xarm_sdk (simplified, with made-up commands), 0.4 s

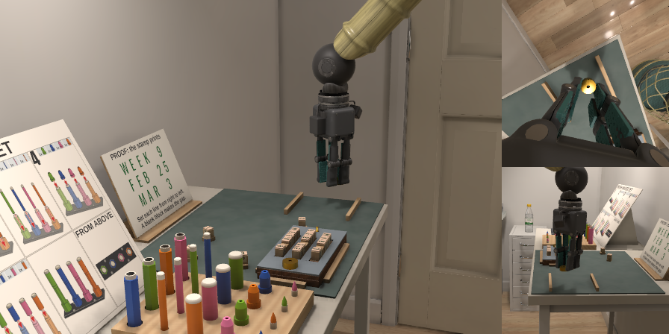R 794 -78 856, 0 -1 -100, -100 7 0, 23. Camera -220 688 1236, 84 -47 -27, -49 -87 -3
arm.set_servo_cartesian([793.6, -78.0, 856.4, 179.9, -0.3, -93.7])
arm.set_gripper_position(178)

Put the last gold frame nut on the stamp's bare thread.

arm.set_servo_cartesian([792.7, -52.0, 856.7, 179.8, 0.1, -47.8])
arm.set_gripper_position(157)
